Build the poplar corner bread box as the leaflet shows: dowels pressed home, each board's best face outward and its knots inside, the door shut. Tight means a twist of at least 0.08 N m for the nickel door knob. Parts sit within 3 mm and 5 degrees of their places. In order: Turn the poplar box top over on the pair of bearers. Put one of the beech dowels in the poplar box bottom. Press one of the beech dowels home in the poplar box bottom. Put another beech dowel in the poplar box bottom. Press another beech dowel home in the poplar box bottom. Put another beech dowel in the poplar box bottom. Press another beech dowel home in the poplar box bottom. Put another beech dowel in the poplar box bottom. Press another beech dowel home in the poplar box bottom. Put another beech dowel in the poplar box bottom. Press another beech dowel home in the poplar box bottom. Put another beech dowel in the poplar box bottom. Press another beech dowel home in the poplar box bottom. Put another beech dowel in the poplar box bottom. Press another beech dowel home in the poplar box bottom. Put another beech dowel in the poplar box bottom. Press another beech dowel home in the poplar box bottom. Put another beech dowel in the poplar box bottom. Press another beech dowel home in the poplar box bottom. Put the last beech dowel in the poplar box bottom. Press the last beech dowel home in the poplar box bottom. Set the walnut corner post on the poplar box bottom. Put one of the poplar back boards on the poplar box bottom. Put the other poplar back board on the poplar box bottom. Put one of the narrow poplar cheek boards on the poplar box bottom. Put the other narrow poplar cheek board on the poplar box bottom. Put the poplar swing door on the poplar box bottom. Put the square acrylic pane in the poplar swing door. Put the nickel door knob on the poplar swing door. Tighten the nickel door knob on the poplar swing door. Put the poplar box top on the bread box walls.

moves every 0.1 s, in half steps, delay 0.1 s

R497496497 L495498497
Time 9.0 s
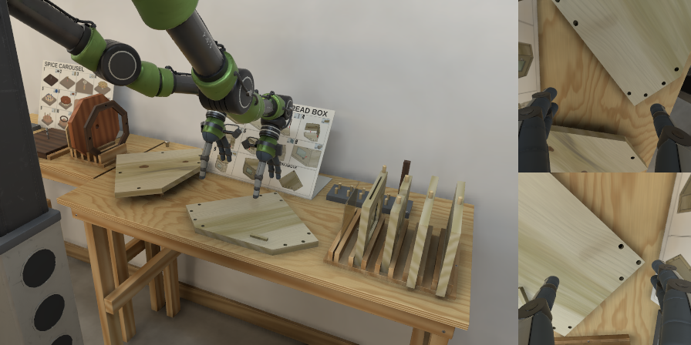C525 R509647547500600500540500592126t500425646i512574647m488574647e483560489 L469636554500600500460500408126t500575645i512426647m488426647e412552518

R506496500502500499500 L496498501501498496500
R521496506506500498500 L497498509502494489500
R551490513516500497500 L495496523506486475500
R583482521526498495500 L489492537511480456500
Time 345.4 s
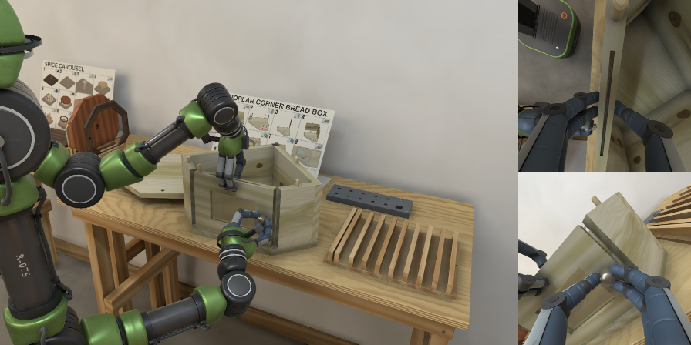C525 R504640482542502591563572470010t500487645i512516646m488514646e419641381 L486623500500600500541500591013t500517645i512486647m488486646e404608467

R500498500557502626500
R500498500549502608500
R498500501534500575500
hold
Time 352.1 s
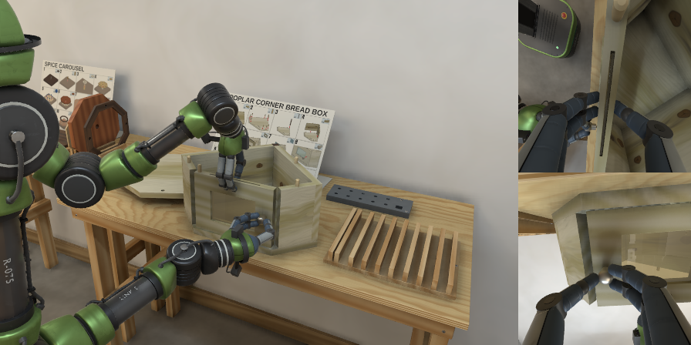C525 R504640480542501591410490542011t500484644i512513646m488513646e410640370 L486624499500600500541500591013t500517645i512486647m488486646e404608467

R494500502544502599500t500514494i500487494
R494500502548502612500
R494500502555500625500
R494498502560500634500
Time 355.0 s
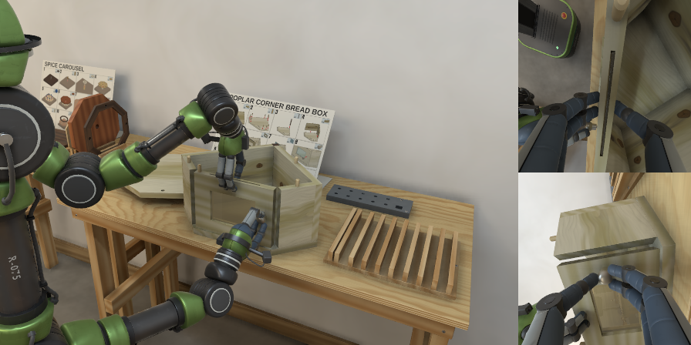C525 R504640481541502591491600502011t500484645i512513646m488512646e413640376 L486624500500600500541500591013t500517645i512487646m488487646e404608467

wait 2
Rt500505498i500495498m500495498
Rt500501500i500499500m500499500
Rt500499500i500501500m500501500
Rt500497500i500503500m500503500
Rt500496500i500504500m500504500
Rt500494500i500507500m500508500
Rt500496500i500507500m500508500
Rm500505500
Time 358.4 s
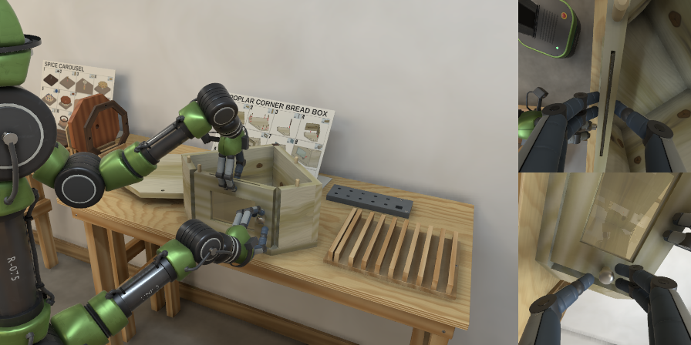C525 R505641480542502591450417525028t500476645i512523646m488522646e412640375 L486624500500600500541500591013t500517645i512487646m488487646e404608467

R494496500447498379500
R494496502451498392500
R492496503457498403500
R494498502462498412500
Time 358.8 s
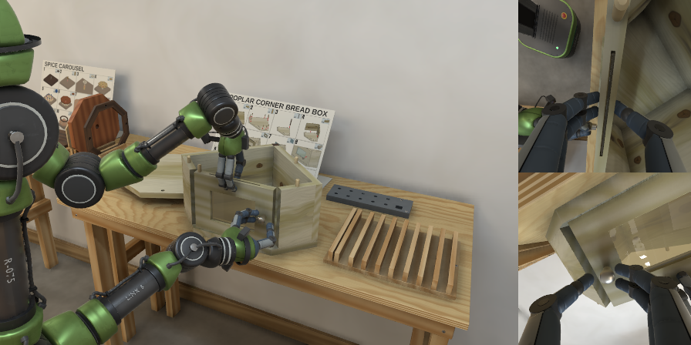C525 R505640480542502591413473541028t500476645i512523646m488522646e410640371 L486624500500600500541500591013t500517645i512487646m488487646e404608467

R494498502464498417500
R494498502465498421500
R494498502466498425500t500502500i500498500m500497500
R494498502475498443500t500503500i500496500m500496500
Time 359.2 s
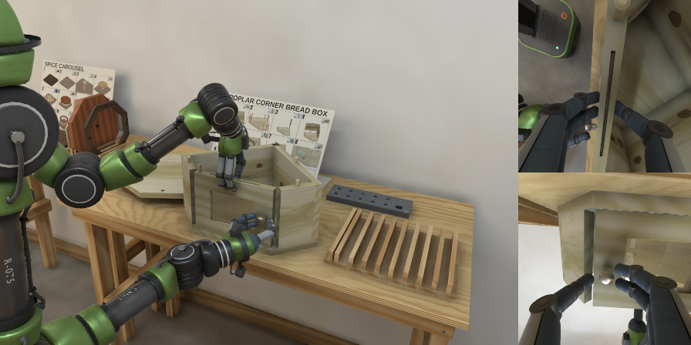C525 R504640480542502591411522541028t500476645i512522646m488522646e410640370 L486624500500600500541500591013t500517645i512487646m488487646e404608467

Rt500503501
Rt500503500i500496500m500496500
Rt500504500i500496500m500496500
Rt500505500i500496500m500496500
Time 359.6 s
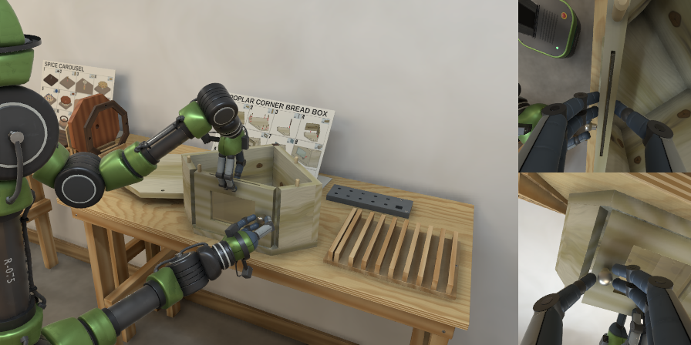C525 R504640481542502591417542537020t500480645i512518646m488517646e410640371 L486624500500600500541500591013t500517645i512487646m488487646e404608467

Ri500496500m500496500
Rt500499500i500496500m500496500
Ri500496500m500501500
Ri500496500m500501500
Rt500507498i500497499m500496498
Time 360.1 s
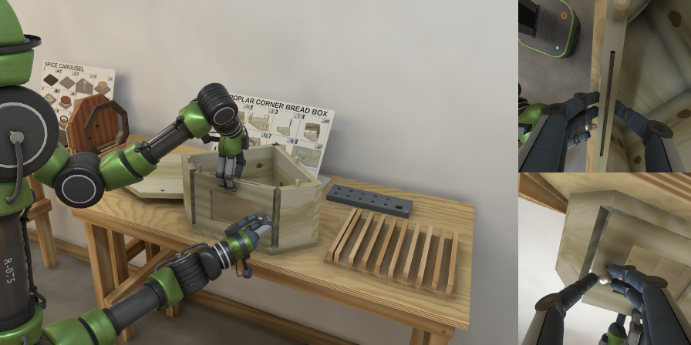C525 R504640481542502591417542537016t500481645i512513647m488515647e410640371 L486624500500600500541500591013t500517645i512487646m488487646e404608467

Rt500513496i500494497m500491497
R497496499501500502500t500509497i500496498m500493498
R497496499509500520500t500509497i500494498m500493498
R497498499518500542500t500510496i500492497m500491497
R497498499527502561500
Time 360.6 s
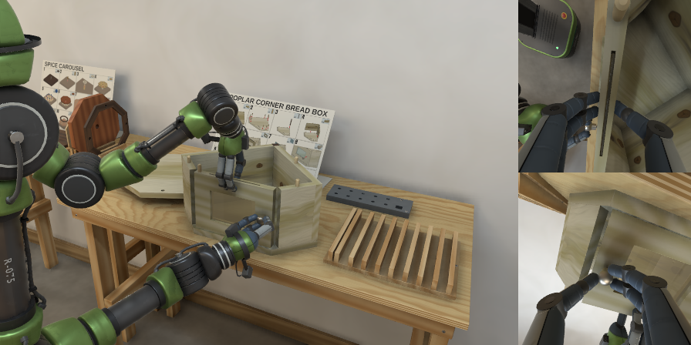C525 R504640481542502591416540538012t500484645i512513646m488514646e410640371 L486624500500600500541500591013t500517645i512487646m488487646e404608467

R497498499532502571500t500510496m500490496
R496500501534502577500
R496500501536500581500t500511496i500490496m500488496
R496500501541500590500t500513495i500488495m500487495
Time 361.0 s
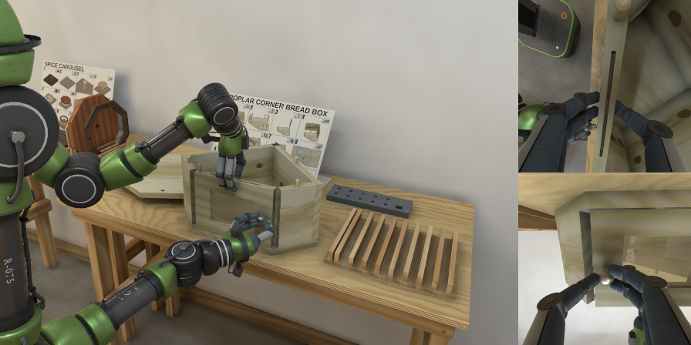C525 R504640480542501591409502542011t500485644i512513646m488514646e410640370 L486623500500600500541500591013t500517645i512487646m488487646e404608467

R496500501544500599500t500514494i500487495m500486495
R494500502550500612500
R494498502555500625500
R494498502560500636500
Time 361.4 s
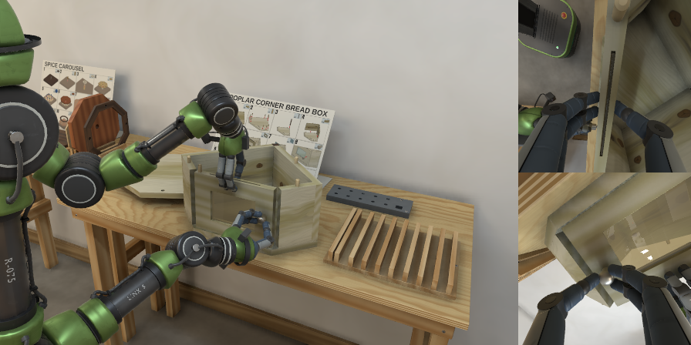C525 R505641480542501591422449537011t500485644i512513646m488514646e410640372 L486624499500600500541500591013t500517645i512487646m488487646e404608467

R494498502562500641500
R494496500563500643500
R494496500564500645500
R494496500564500645500
